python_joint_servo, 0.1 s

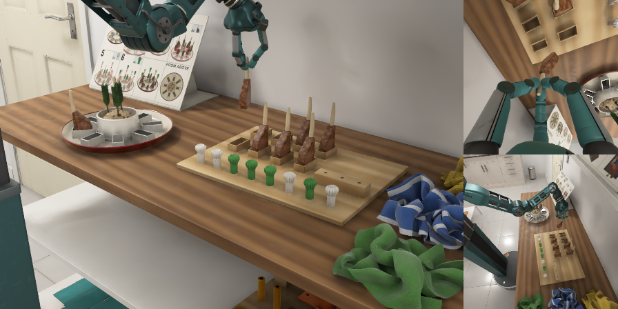R joints -12 43 75 -35 -88 -124, 651 55 1065, 13 2 -99, -64 76 -7, 3, tips 0 -11 151, 8 5 152, -9 5 152. Torso joints 793. Base. Camera -402 -833 1415, 68 61 -40, 66 -75 -1
arm.servo_j([-0.206, 0.745, 1.304, -0.605, -1.541, -2.168])
arm.gripper.move(0.003)
arm.move_thumb(0.000, -0.011, 0.151)
arm.move_index(0.008, 0.005, 0.152)
arm.move_middle(-0.009, 0.005, 0.152)
torso.move(0.793)
base.move(0.000, 0.000, 0.000)

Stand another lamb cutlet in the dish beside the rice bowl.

arm.servo_j([-0.309, 0.710, 1.414, -0.545, -1.569, -2.290])
arm.gripper.move(0.013)
arm.move_thumb(0.000, 0.009, 0.140)
arm.move_index(-0.016, -0.009, 0.133)
arm.move_middle(0.016, -0.009, 0.133)
